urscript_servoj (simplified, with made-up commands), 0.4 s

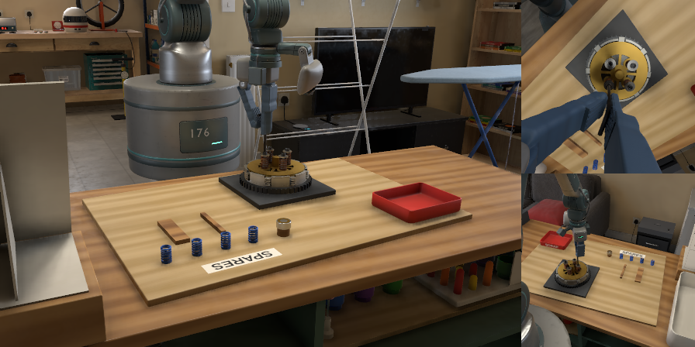R joints 0 29 119 -1 32 58, 497 -5 164, 0 -1 -100, 85 53 0, 4. Torso joints 249. Base. Camera 1462 -563 431, -82 47 -32, 49 87 1
servoj([0.0061, 0.5070, 2.0770, -0.0146, 0.5516, 1.0176])
rq_move(244)
set_torso([0.249])
set_base([0.000, 0.000, 0.0000])

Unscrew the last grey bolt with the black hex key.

servoj([-0.0118, 0.5147, 2.0637, -0.0068, 0.5585, 0.0972])
rq_move(255)
set_base([0.000, 0.000, 0.0001])
